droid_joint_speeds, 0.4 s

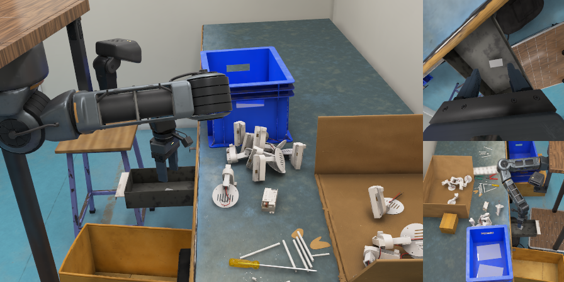R joints -10 95 -115 121 -99 66 147, 512 370 89, 0 -1 -100, -26 -97 0, 60. Torso joints 240. Camera 867 -854 881, -15 87 -48, 99 14 -5

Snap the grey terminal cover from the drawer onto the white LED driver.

[-0.02, 0.03, -0.03, 0.00, 0.01, -0.03, -0.58, 0.46, 0.000]
